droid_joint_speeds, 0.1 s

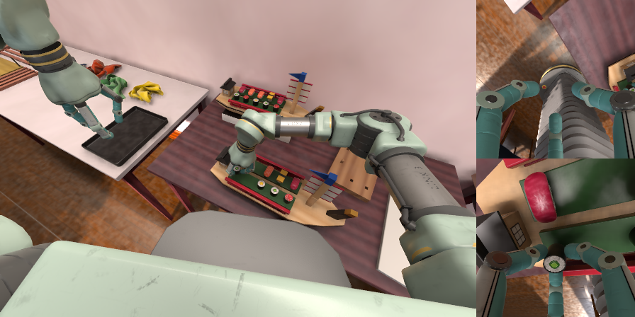R joints 79 10 -98 96 -128 84 42, 448 65 105, 3 18 -98, -93 -37 -10, 25, tips 0 -20 146, 18 10 147, -17 11 147. L joints 116 73 -95 118 -121 131 -25, 372 385 358, 0 0 -100, 92 -40 0, 46, tips 0 31 146, 27 -16 147, -27 -16 147. Torso joints 436. Base. Camera 99 13 662, 58 8 -81, 14 -99 0

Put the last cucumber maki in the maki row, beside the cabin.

[-0.07, -0.01, -0.04, -0.05, -0.05, -0.06, 0.00, 0.93, 0.000, 0.000, 0.000, 0.000, 0.000, 0.000, 0.000, 0.000, 0.000, 0.00, 0.00, 0.00, 0.00, 0.00, 0.00, 0.00, 0.68, 0.000, 0.000, 0.000, 0.000, 0.000, 0.000, 0.000, 0.000, 0.000, 0.000, 0.000, 0.000, 0.00]
